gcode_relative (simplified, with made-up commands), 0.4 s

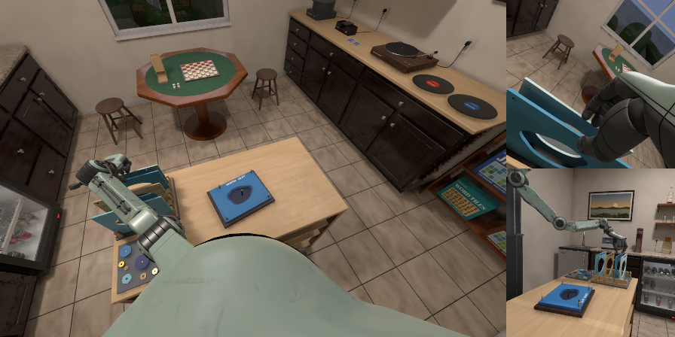R 677 501 250, 13 2 -99, 97 21 13, 27, tips 19 33 149, 31 79 150, 8 79 150, -14 48 80. Base. Camera 103 -10 972, 59 -9 -80, -15 -99 0

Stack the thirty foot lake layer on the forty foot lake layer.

G91 G1 X0.0 Y2.1 Z-0.9 A0.0 B0.0 C0.0 S26.7
